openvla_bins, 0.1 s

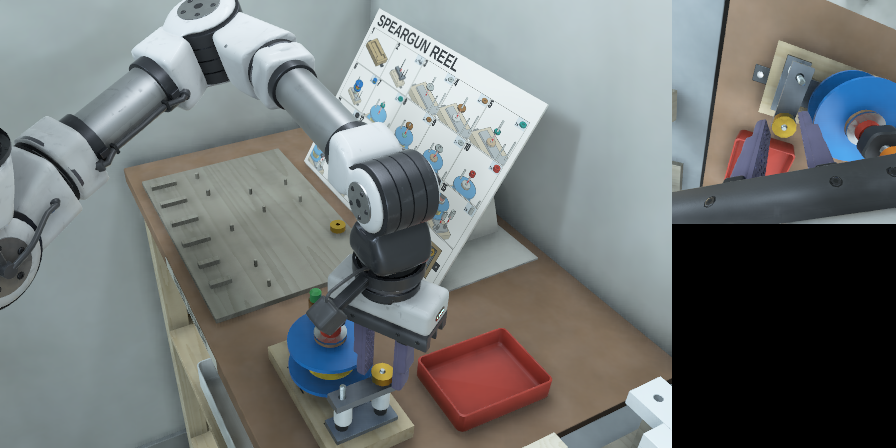R 50 154 727, 0 81 58, -85 -31 43, 31. Base. Camera 1503, 0 -81 -58

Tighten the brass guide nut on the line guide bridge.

128 128 128 128 96 105 73 128 128 128
